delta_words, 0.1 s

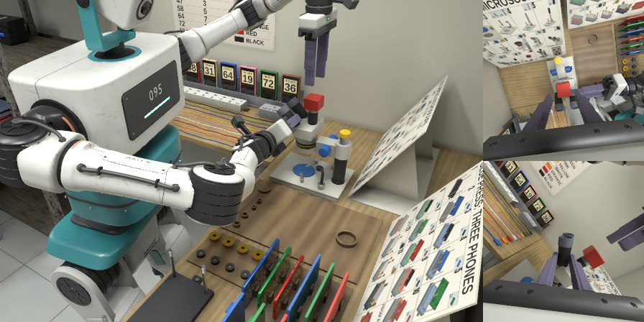R 136 507 959, 50 13 86, 64 -72 -26, 30. L 192 373 967, 3 100 -1, -56 1 -83, 57. Base. Camera 1503, -1 55 83, 100 2 0

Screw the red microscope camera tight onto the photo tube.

R open 14 L right 0 tipaway 0 B500500500
